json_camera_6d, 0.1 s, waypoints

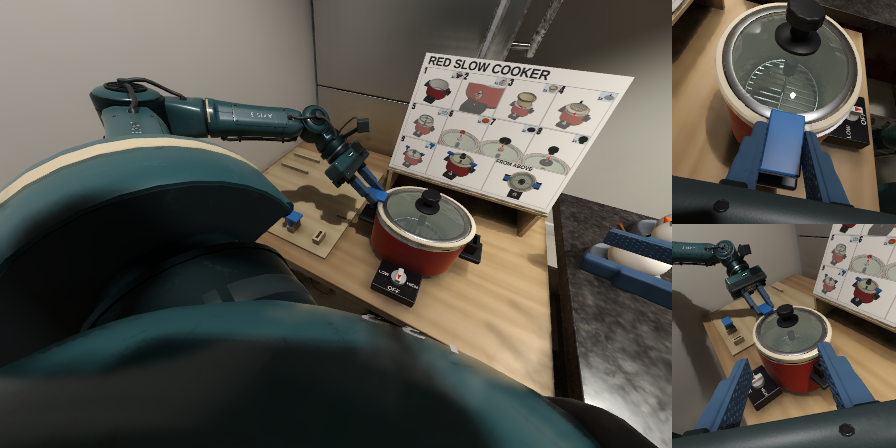R 329 34 270, -51 -39 77, 84 -40 35, 60. L 93 -73 537, 69 69 23, -47 66 -58, 31. Base. Head 50 49. Camera 504, 0 -66 -75
{"right": {"position": [0.329, 0.034, 0.270], "rotation": [-0.171, -0.826, -0.537, 0.845, -0.404, 0.352], "gripper": 0.060}, "left": {"position": [0.093, -0.073, 0.537], "rotation": [0.549, -0.294, -0.783, -0.472, 0.663, -0.580], "gripper": 0.031}, "base": [0.000, 0.000, 0.000], "head": [0.876, 0.848]}

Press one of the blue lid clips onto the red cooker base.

{"right": {"position": [0.328, 0.034, 0.270], "rotation": [-0.171, -0.823, -0.542, 0.842, -0.407, 0.353], "gripper": 0.060}, "left": {"position": [0.092, -0.074, 0.536], "rotation": [0.553, -0.287, -0.782, -0.479, 0.658, -0.581], "gripper": 0.046}, "base": [0.000, -0.001, 0.000], "head": [0.867, 0.848]}
